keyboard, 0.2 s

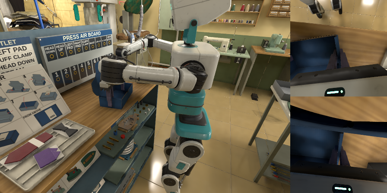R -148 499 1008, 0 100 1, 21 -1 98, 9. L -194 496 785, 0 100 1, -20 1 -98, 13. Base. Camera 525, 1 49 87, 100 -3 0

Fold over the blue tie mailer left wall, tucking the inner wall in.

R> x9 L> a1 r1 s4 x12
